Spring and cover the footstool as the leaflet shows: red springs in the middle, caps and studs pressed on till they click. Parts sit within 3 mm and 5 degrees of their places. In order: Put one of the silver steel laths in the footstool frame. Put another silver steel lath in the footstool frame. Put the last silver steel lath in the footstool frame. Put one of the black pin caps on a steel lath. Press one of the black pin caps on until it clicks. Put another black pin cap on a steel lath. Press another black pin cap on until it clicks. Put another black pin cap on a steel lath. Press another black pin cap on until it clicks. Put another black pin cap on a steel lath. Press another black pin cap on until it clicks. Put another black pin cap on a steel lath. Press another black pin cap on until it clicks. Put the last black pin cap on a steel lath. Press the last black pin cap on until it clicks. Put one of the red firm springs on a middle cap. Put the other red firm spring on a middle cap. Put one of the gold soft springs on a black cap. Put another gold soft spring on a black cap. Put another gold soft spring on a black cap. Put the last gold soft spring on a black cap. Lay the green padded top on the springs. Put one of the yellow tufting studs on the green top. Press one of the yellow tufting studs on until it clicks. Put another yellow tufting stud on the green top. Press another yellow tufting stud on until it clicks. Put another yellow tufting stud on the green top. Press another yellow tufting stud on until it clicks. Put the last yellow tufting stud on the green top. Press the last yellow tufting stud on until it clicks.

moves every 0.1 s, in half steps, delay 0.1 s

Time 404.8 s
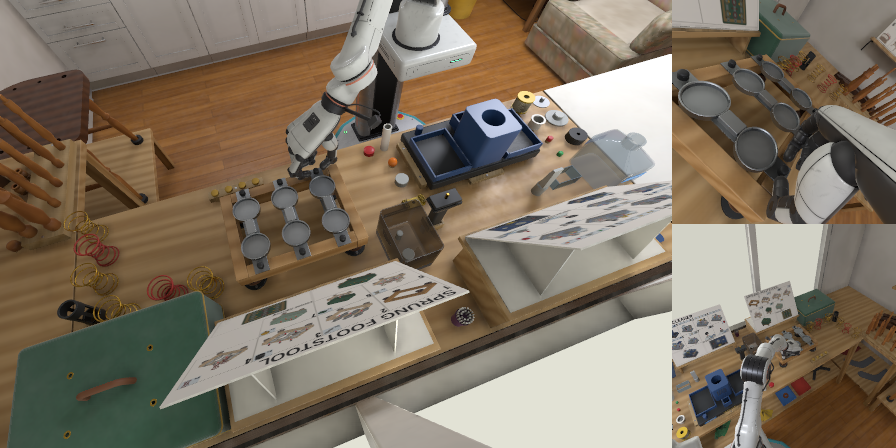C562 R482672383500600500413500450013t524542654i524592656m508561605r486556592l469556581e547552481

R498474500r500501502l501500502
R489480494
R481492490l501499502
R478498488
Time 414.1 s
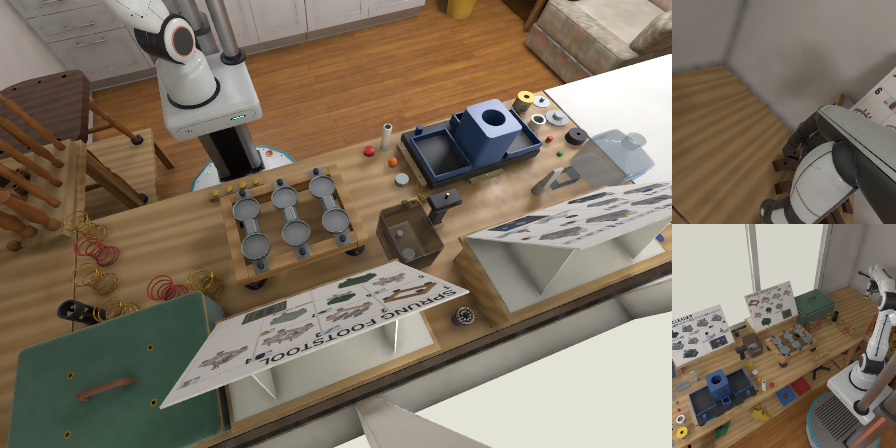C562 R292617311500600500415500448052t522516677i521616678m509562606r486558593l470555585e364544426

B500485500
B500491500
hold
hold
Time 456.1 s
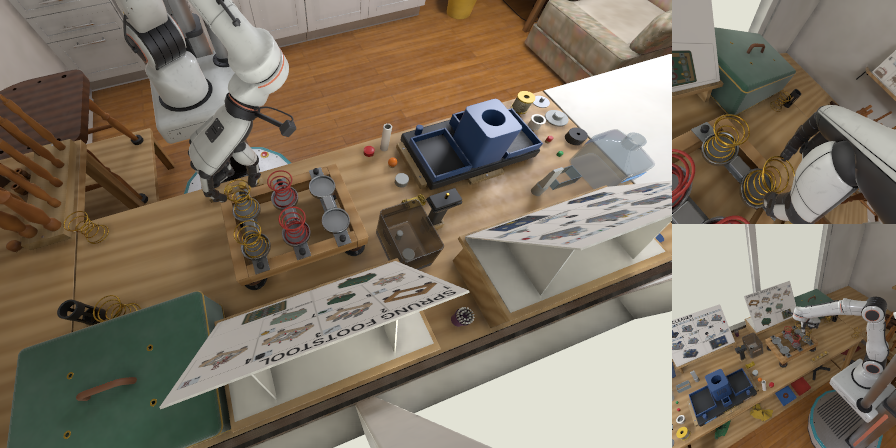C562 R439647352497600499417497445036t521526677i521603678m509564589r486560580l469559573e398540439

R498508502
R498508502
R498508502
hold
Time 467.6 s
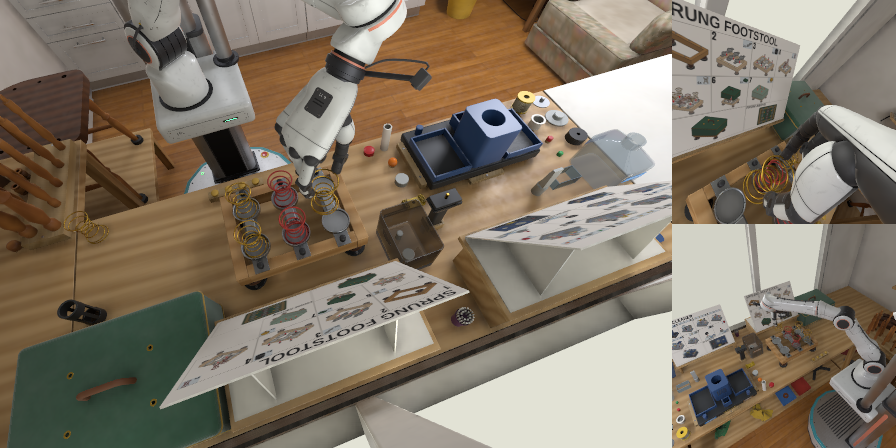C562 R493624341497600498434497425037t522527677i521604678m509564589r485561579l469560572e427558427

R509586506
R501570504
R499544504t500508499
R498518502
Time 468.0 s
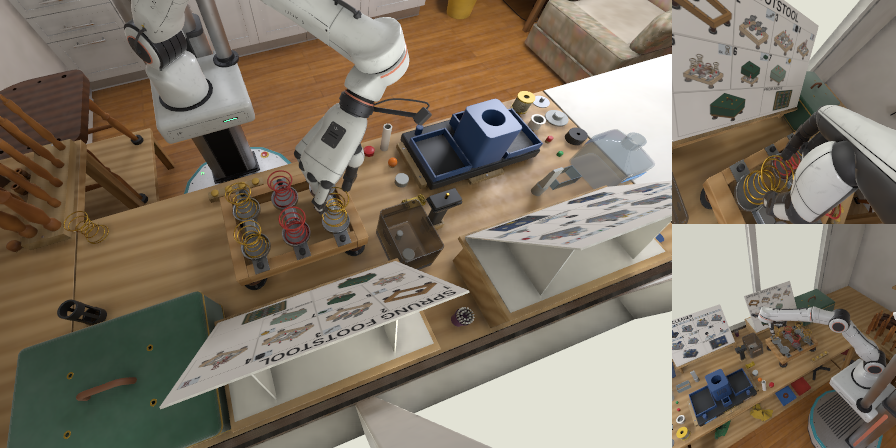C562 R497643342498600498434497425036t522527677i521604678m509564589r485561579l469560572e431562426

hold
hold
hold
hold
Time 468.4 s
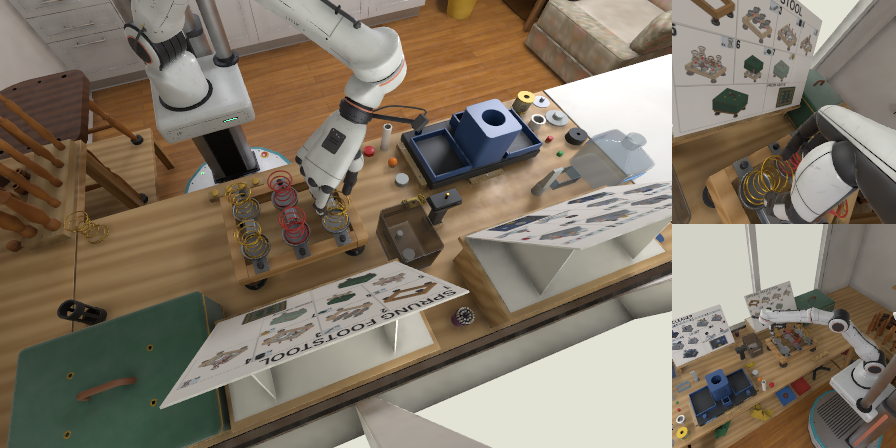C562 R498645343498600498434497425036t522527677i521604678m509564589r485561579l469560572e431562426

hold
R496498501
hold
hold
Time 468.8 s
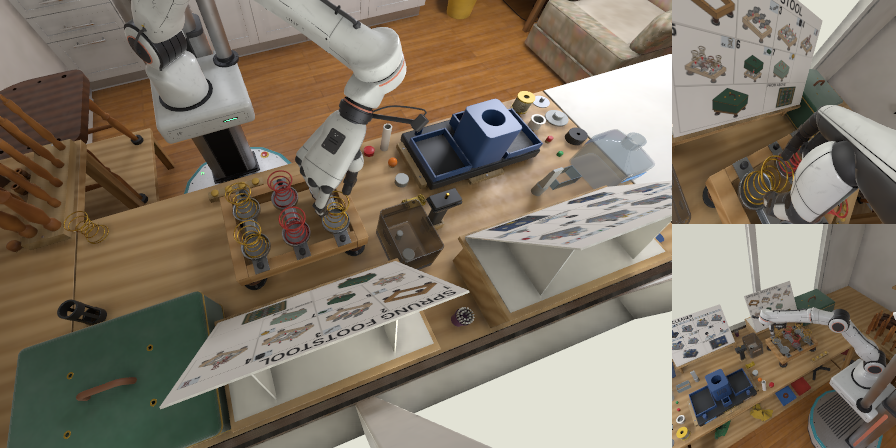C562 R497645342498600498434497425036t522527677i521604678m509564589r485561579l469560572e431562426

hold
R498502502
R500506502
R499506504
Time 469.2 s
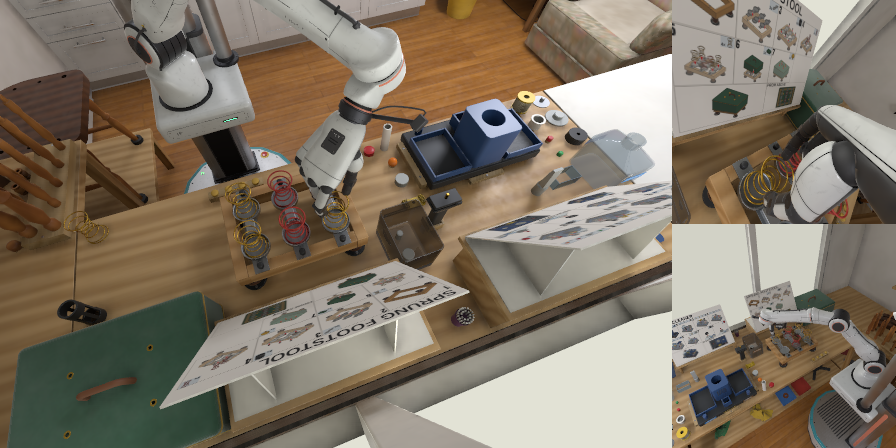C562 R497646342498600498434497425036t522527677i521604678m509564589r485561579l469560572e431562426

R497506503t499508499i502491499
R498506502
R498506502
R498506502
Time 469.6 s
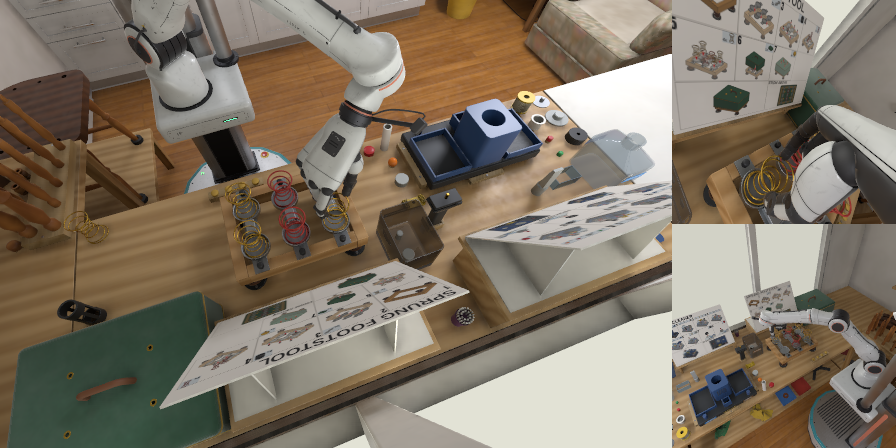C562 R498648343498600498434497425036t520527677i522604678m509564589r485561579l469560572e431563426

R498506502
hold
hold
Rt501506499i500494499
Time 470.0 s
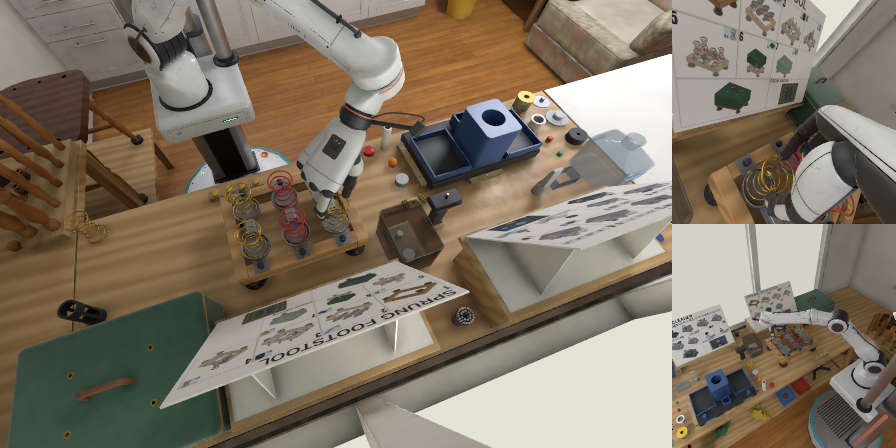C562 R498649343498600498434497425036t520527676i522604678m509564589r485561579l469560572e432563426

Rt500502500i500498500
Rt500499500i500501500
Rt500499500i500501500
Rt500498500i500502500
Rt500498500i500502500
Rt500495500i500506500m500499503r500499502l500499502
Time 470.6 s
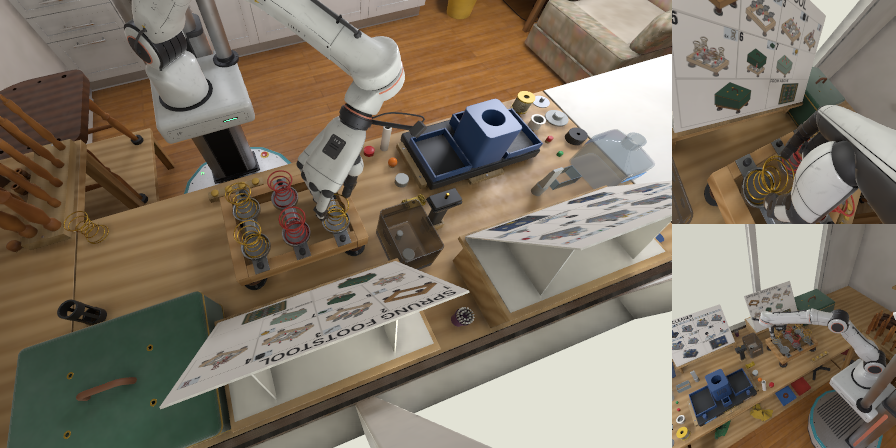C562 R498649343498600498434497425039t519525677i522606678m509564589r485561579l469560572e432563426

Rt501492500i500509500m500499508l500500504
Rm500499508r500497508l500498505
Rm500500509r500498505l502497508
Rt501499500m500499508r501496506
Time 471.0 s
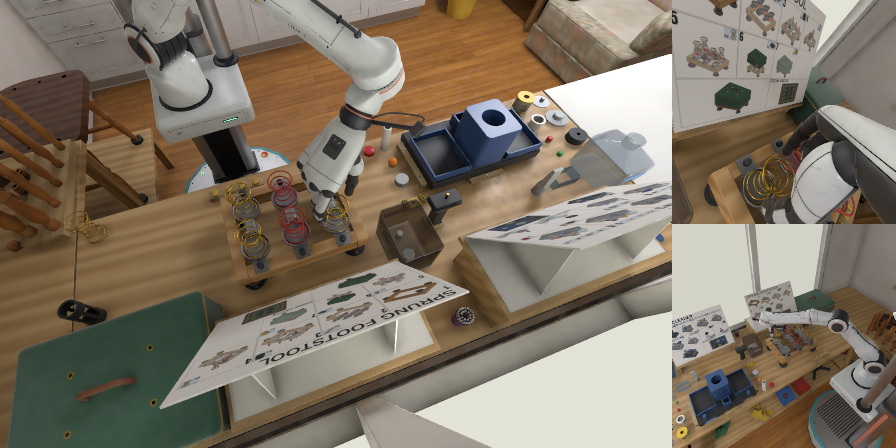C562 R498649343498600498434497425051t520517677i522615678m509563597r485558585l468558577e432563426

Rm500499506r501498505l501498504
Rm500499503l500500503
Rm500500502r500500503l500500502
Rr499501502
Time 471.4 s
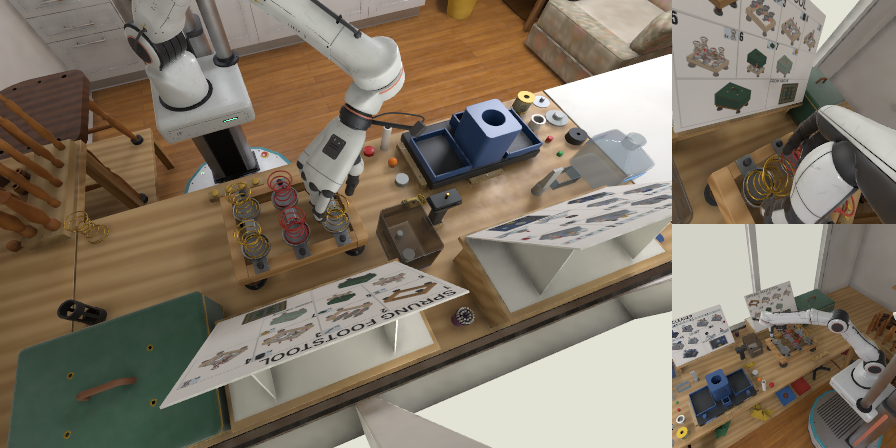C562 R498649343498600498434497425051t521517677i522615678m509562605r487556591l469556584e432563426

Rr499501502
R498494502
R498472502
R496448501500502500500r500500501
R485432501500510500500
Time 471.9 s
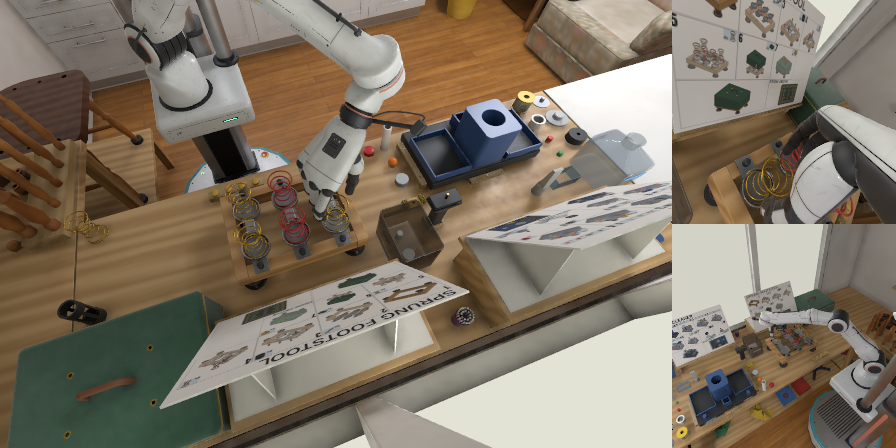C562 R498647343498600498434497425051t521517677i522615678m509562606r486557593l469556584e431563426

R471430502500518500500
R442438502500524500500
R414450502502528500500
R397474502502530500500
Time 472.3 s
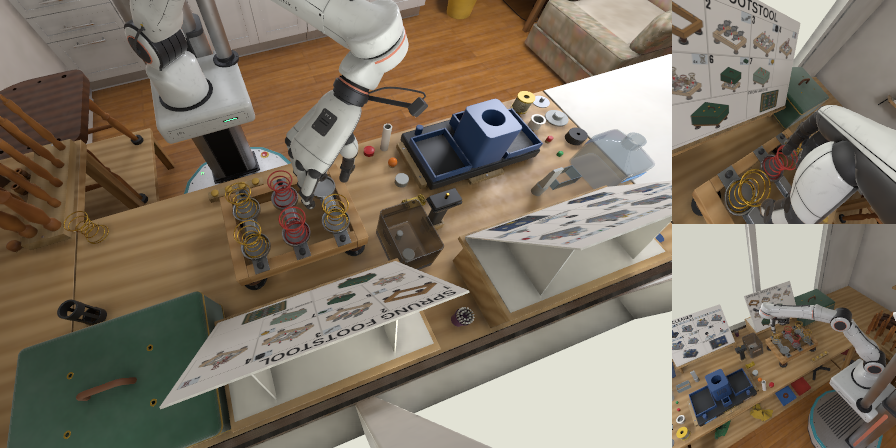C562 R491633343499600498425497434051t521517677i522615678m509562606r486557594l469556584e427559427

R393494503502530502500
R390508505502530502500
R389514504502532502500
R389518504502532502500
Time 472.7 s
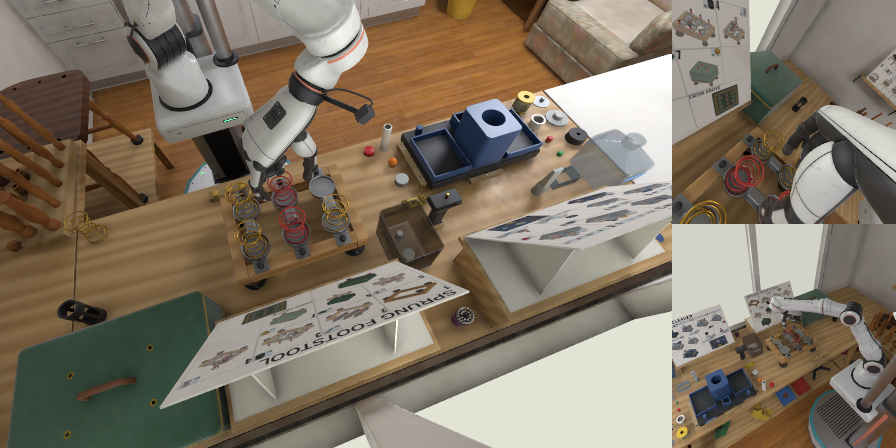C562 R469631343499600499412499452051t521517677i522616678m509562606r486557594l469556584e416551428

R391522503501530504500
R393522503501530504500
R390522505502530502500
R390520505502530502500
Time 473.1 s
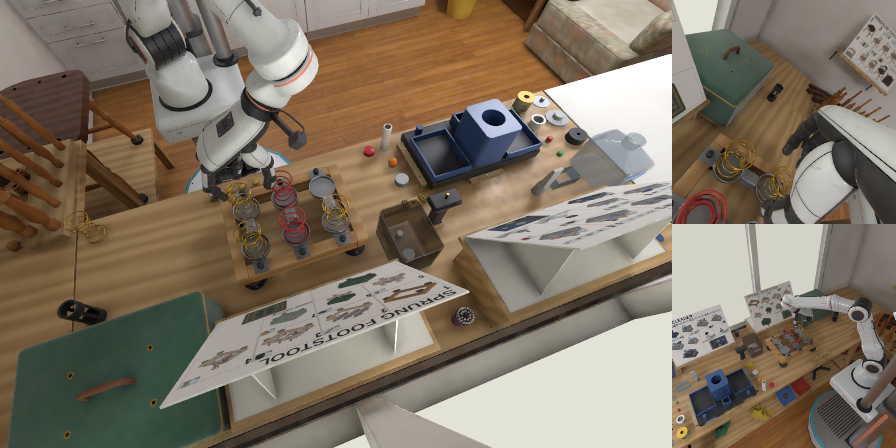C562 R446635344499600499404499473051t521517677i522616678m509562606r486557594l469556584e407546429

R389520504502530502500
R390522505502530502500
R390522505501530504500
R392520505501530504500
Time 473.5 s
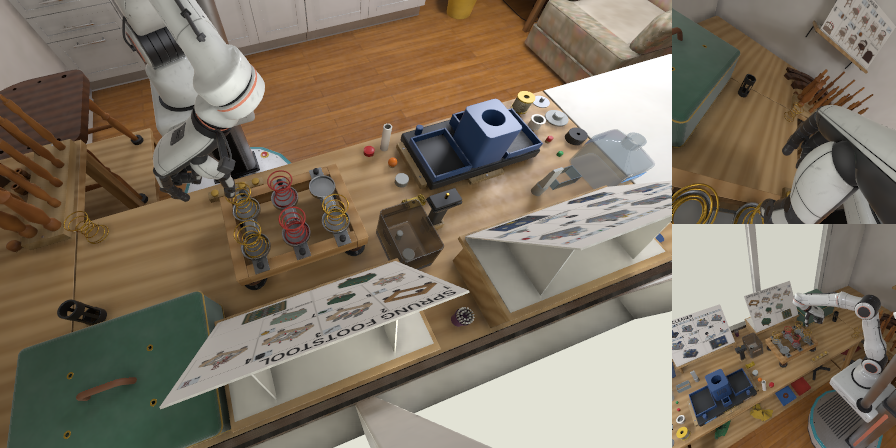C562 R422640344499600500400499495051t521517677i522616678m509562606r486557594l469556584e398543430

R392522505500530502500
R391522503500532502500
R392522505502532502500
R392522505502530502500
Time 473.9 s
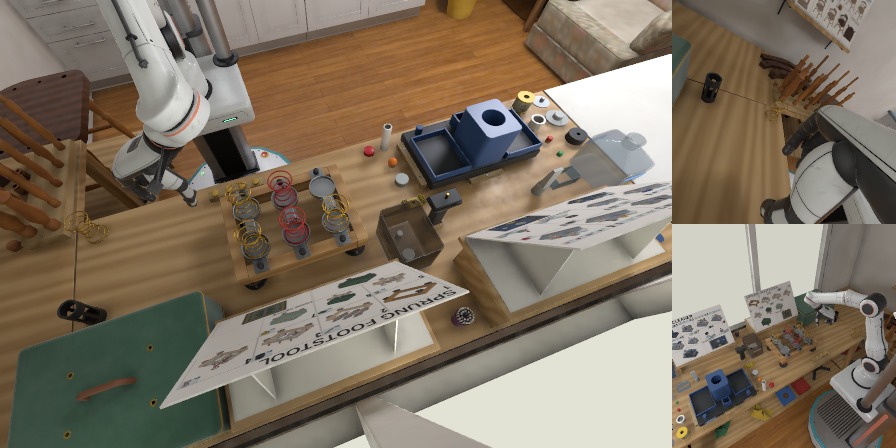C562 R399645345499600500402499518051t521517677i522616678m509562606r486557594l469556584e392541429

R391522503500530502500
R392522505500530502500
R395520504502528502500
R395520504502528502500
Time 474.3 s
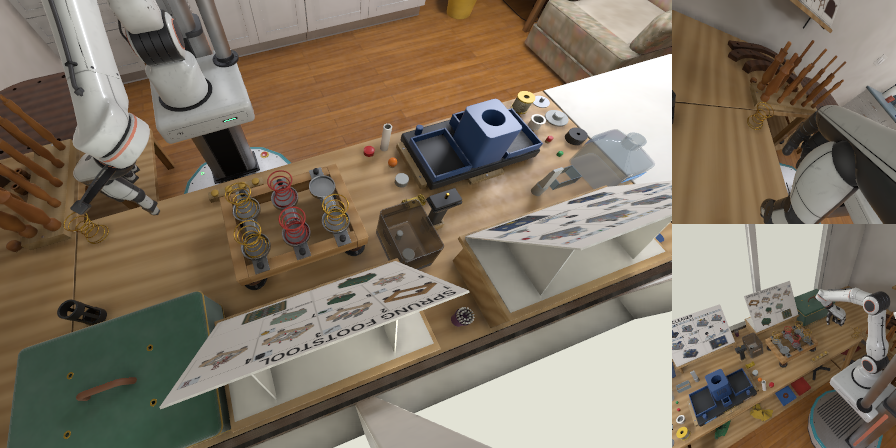C562 R379649345499600501407499538051t521517677i522616678m509562606r486557594l469556584e385542426

R393522503499530504500
R395522504499530504500
R397522504500530502500
R395524504500530502500
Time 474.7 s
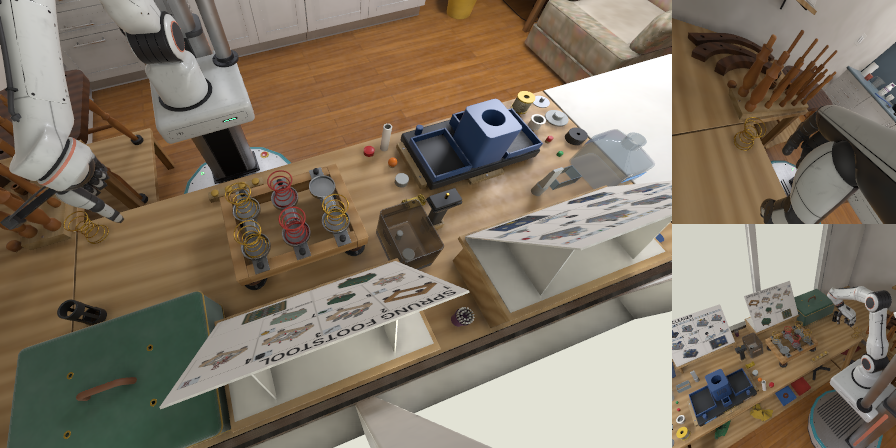C562 R356654346499600501418498557051t521517677i522616678m509562606r486557594l469556584e378544420

R397526504500530502500
R403528505500528502500
R413530504500524502500
R434532502500520502500
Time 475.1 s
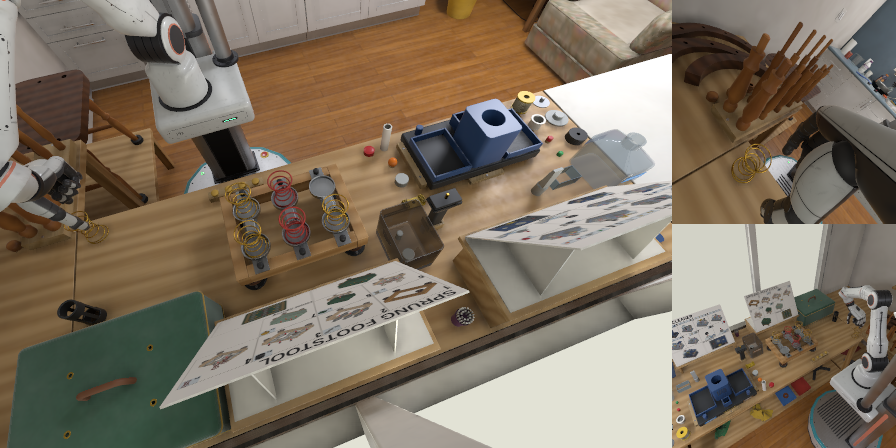C562 R330661346500600502435499576051t521517677i522616678m509562606r486557594l469556584e369548413

R456530503499516504500
R477518503
hold
R502498502
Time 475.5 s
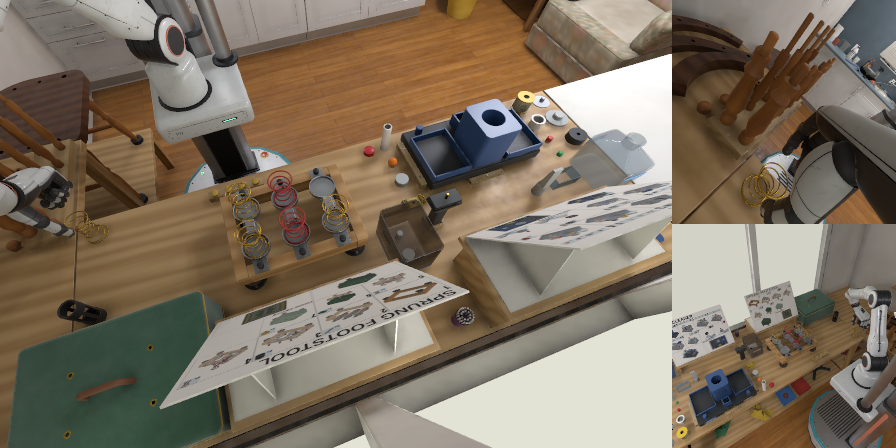C562 R319667347500600502445498583051t521517677i522616678m509562606r486557594l469556584e363553408

hold
R502498502500500500500
hold
R503506503
R507518508
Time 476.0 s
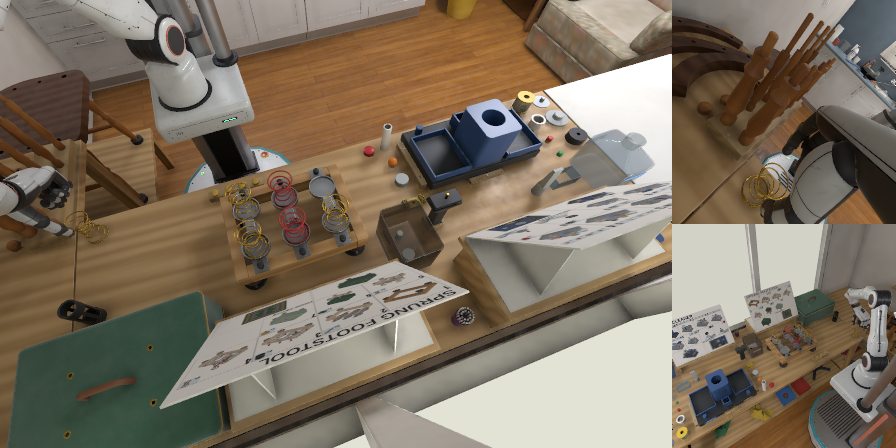C562 R319667347499600502445498583051t521517677i522616678m509562606r486557594l469556584e363552408

R508526510
R507524508500502500500
R503520503
R500514500
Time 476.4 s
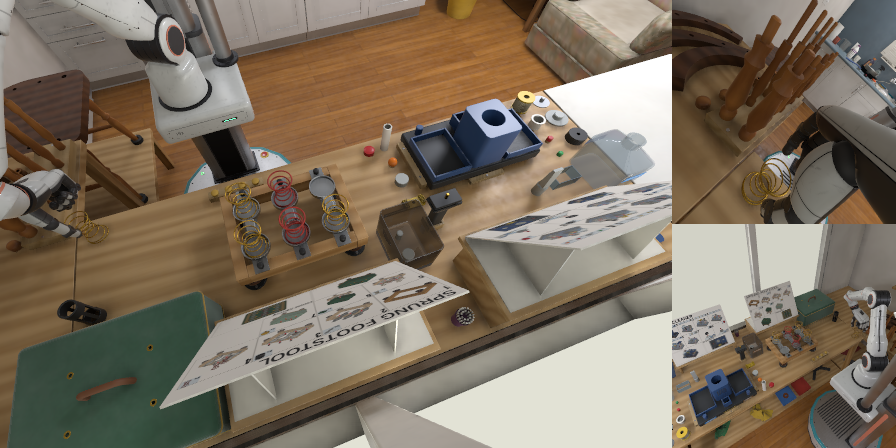C562 R321672348499600502445498584051t521517677i522616678m509562606r486557594l469556584e364554406

R500506502
hold
hold
R500500502
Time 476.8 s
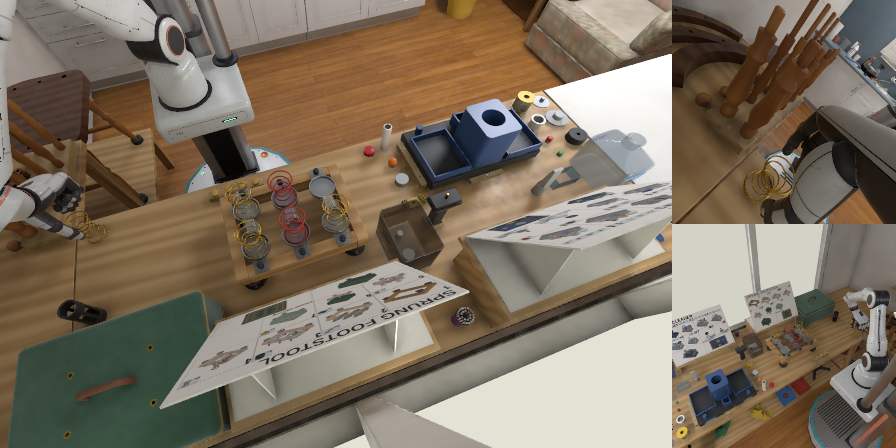C562 R321674348499600502445498584051t521517677i522616678m509562606r486557594l469556584e363554405

hold
Rt500505500i500495500
hold
Rt500505500i500495500
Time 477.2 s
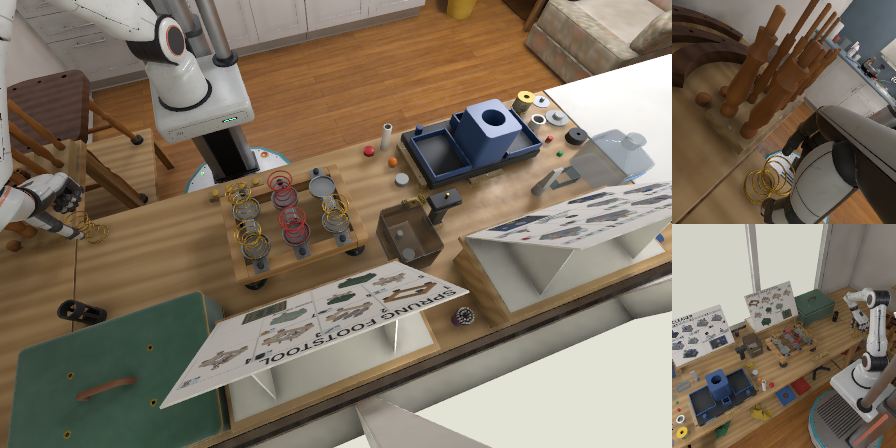C562 R321674348499600502445498584047t521519677i522613678m509562606r486557594l469556584e363554405

Rt500504500i500495500
Rt500504500i500495500
Rt500504500i500495500
Rt500504500i500495500
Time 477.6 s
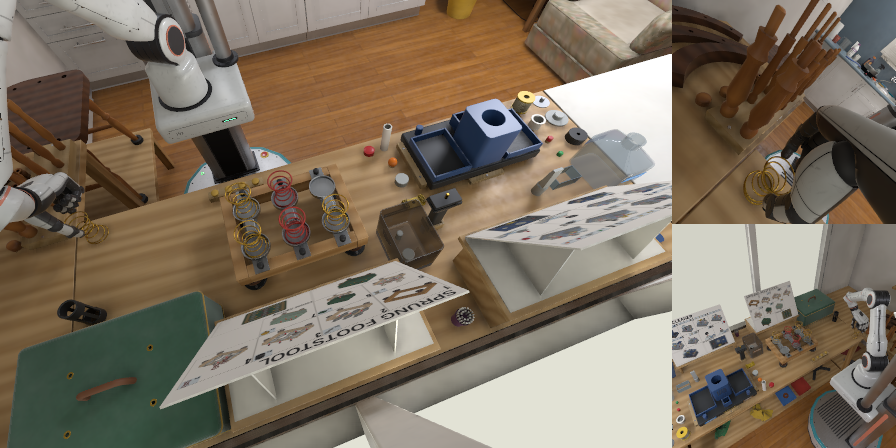C562 R321674348499600502445498584039t521524677i522607678m509562606r486557594l469556584e363554405

Rt500501500i500499500
Rt500504499i500496499m500500499r500501499l501500499
Rt501508499i501492499m500499495r500500496l501501496
R502490502t501509499i501491499r500500496
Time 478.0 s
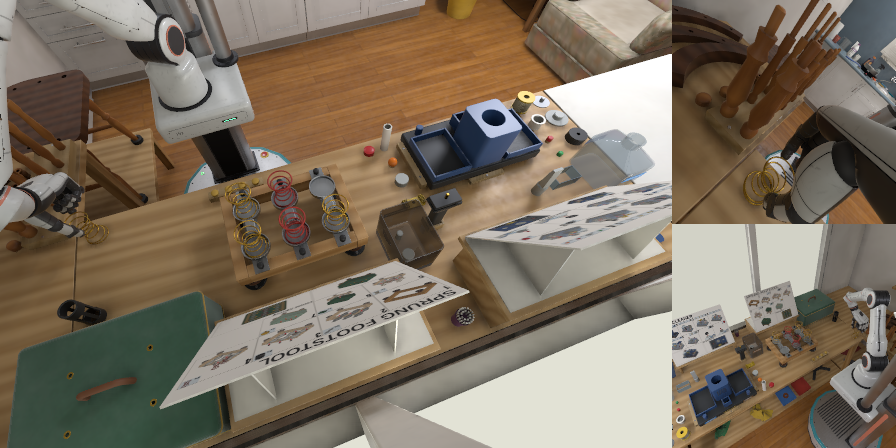C562 R321674348499600502445498584037t521525677i522605678m509562605r486557594l469556584e363554405

R502476502t501509499i501491499m500500495r500500496l501501496
R502454500500496500500t500510499m500500495r500500496l501501497
R502430500500492500500r500501496l501501497
R510410502500488500500m500500496r500501496l500501497
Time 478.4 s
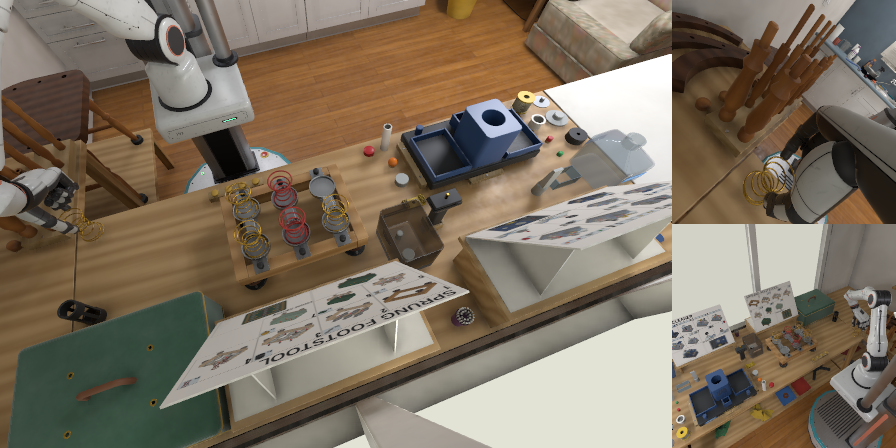C562 R321667348499600502443498582035t521526676i522604678m509561597r486557587l470557578e364553408

R520400504500486500500t501509499i500491499m500500496r500501496l500501497
R536398506500484500500
R551404509502484502500m500501496r500501496l500501497
R567416511502484502500
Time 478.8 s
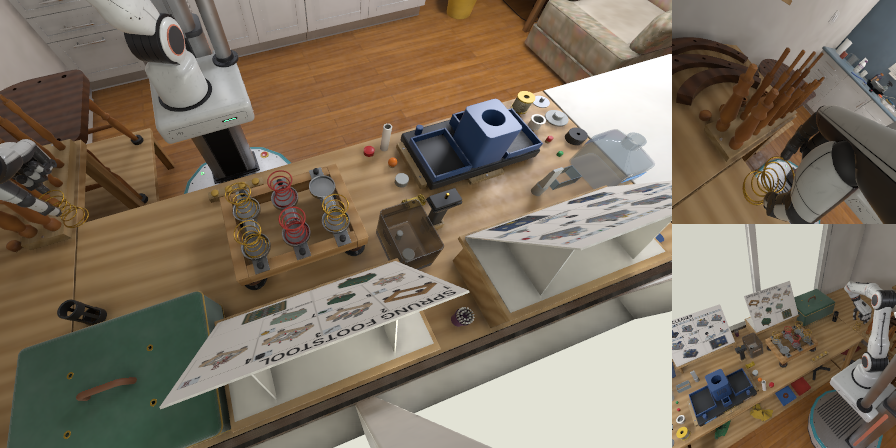C562 R326646348499600501435498576035t521526676i521604678m509561593r486558583l470559575e368545419

R583430512502484500500
R596448513502484498500m500502498r499502499l500500499
R605464515502484498500
R609476516500484500500
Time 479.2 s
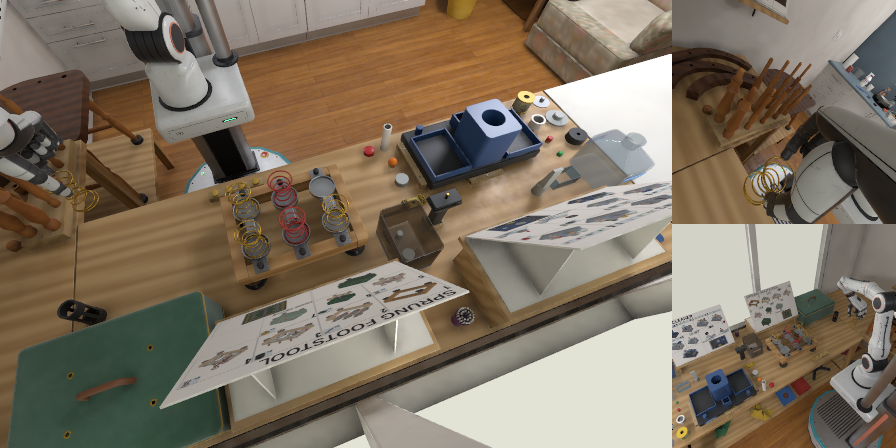C562 R345632351498600501426498567036t521526676i521604678m509564589r486560580l469559573e375540429

R609484516500484500500
R609488516502484498500
R611490516503484497500
R609492516501486496500
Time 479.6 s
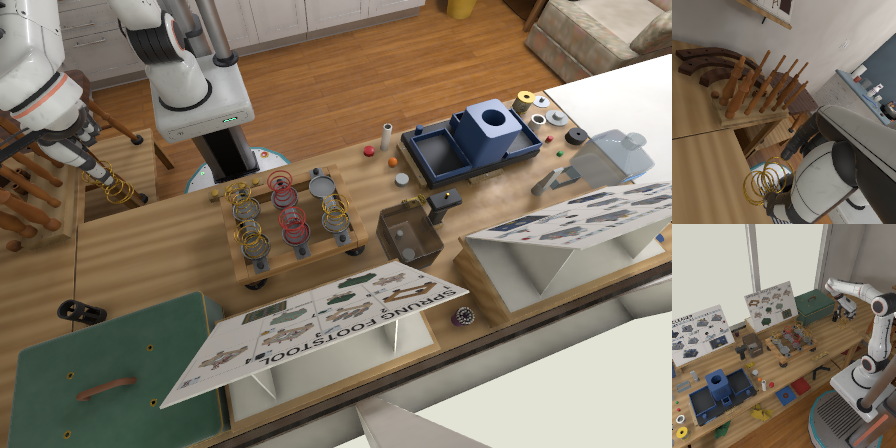C562 R369628354497600501418497557037t521526676i521604678m509564589r486560580l469559572e381538435

R609492515500484498500
R609490515500484498500
R609490516501484496500
R611490516501484496500
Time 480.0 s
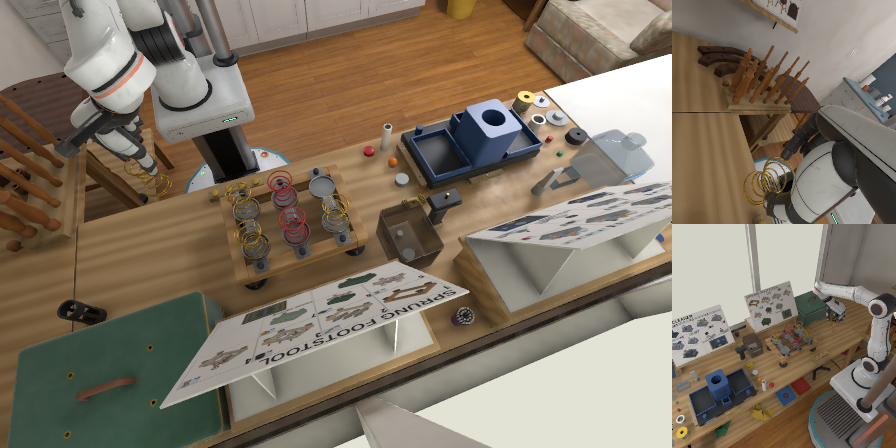C562 R393626357497600501412497547037t521526676i521604678m509564589r486560580l469559572e386538437

R611492516500484498500
R609492516500484498500
R609492516501484496500
R607492515501484496500
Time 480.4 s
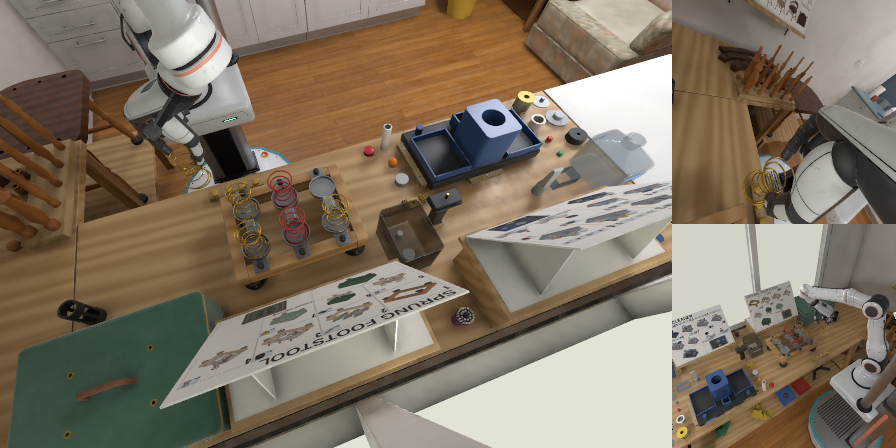C562 R415624360496600501407496537037t521526676i521604678m509564589r486560580l469559572e393540435

R607490515501484496500
R609490516500484498500
R607490515500484498500
R607492515501484496500
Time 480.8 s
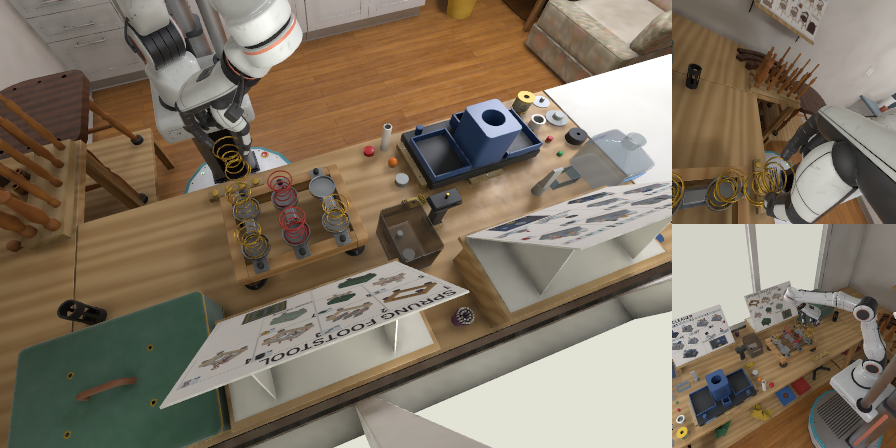C562 R439622363496600501403496526037t521526676i521604678m509564589r486560580l469559572e404543432

R607494515501484496500
R607500515500484498500
R605510515498484498500
R603526514499482496500
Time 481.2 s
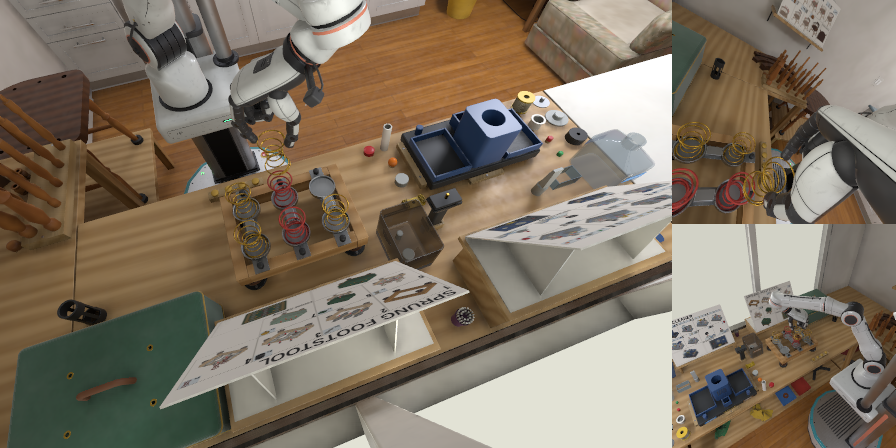C562 R466621367496600501401496513037t521526676i521604678m509564589r486560580l469559572e417551429

R596544513501482496500
R576562510500484498500
R554576508498486498500
R534576505499486496500
